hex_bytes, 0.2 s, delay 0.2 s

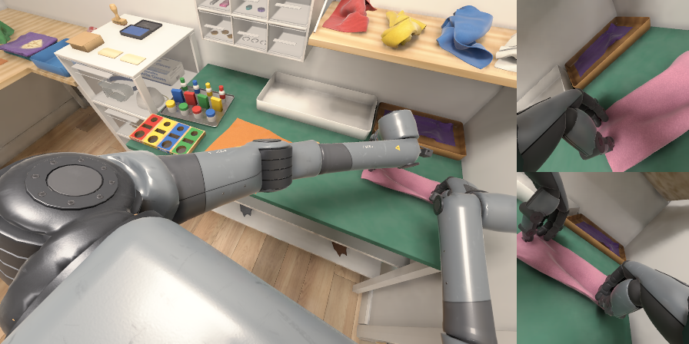R 516 579 290, 6 99 10, 52 -11 85, 0, tips 16 50 120, 24 54 124, 6 56 125, -13 49 121. L 381 591 433, -9 98 -18, -47 -20 -86, 28, tips 17 -24 123, 25 -68 124, 6 -69 124, -15 -70 121. Base. Camera 611, 0 83 56, 100 0 0

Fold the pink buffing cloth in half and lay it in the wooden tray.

800800800800800800FFF8008008008008008008008008008008008007F77A37E1800800800AA78008008008017F3800800800800800800800800800800
